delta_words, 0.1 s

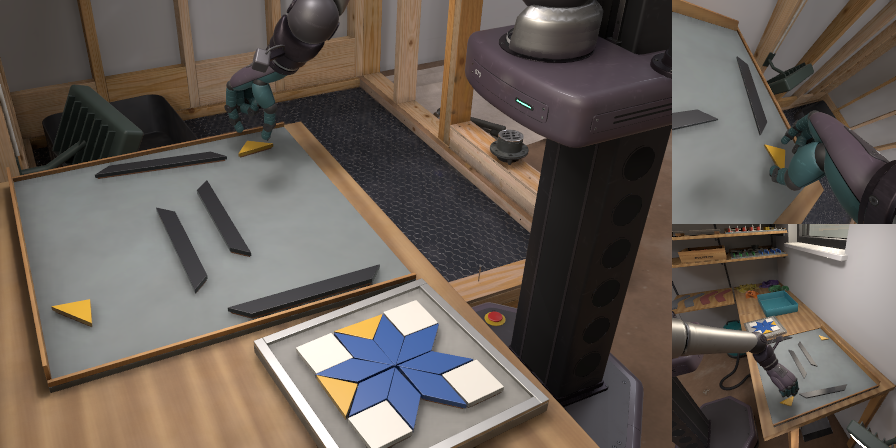R -143 587 1144, -1 100 0, -87 -1 49, 24, tips 15 20 124, 15 74 126, 6 43 74, -10 41 66, -21 39 59. Base. Camera 650, 0 57 83, 100 0 0

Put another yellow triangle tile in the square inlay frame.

R left 6 down 7 away 19 cw 5 tipright 1 close 1t500499500i500500500m500500500r500500500l500500499 B500500500
